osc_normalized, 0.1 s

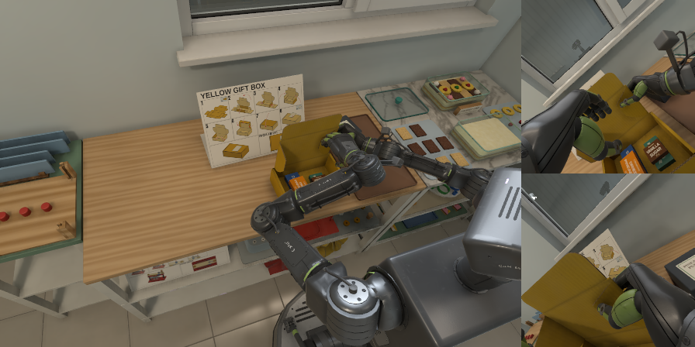R 604 -43 192, 19 96 -20, 98 -19 2, 4, tips 17 31 123, 21 49 125, 4 51 123, -12 52 121, -27 54 110. L 479 -5 253, 36 -4 -93, -92 13 -36, 50, tips 15 -14 124, 21 -79 125, 4 -79 125, -12 -80 122, -27 -82 109. Base. Camera -2 466 980, 53 -24 -82, -31 -95 7

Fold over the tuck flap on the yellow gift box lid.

[0.000, 0.000, 0.000, 0.000, 0.000, 0.000, 1.00, -0.007, -0.001, 0.001, 0.000, 0.000, 0.000, 0.000, 0.000, 0.000, 0.000, 0.000, 0.000, 0.001, -0.007, 0.000, 0.081, 0.003, 0.120, -0.013, -0.081, 0.000, -0.04, 0.000, 0.000, 0.000, 0.000, 0.000, 0.000, 0.000, 0.000, 0.000, 0.000, 0.000, 0.000, 0.000, 0.000, 0.000, 0.000, 0.000, 0.000]
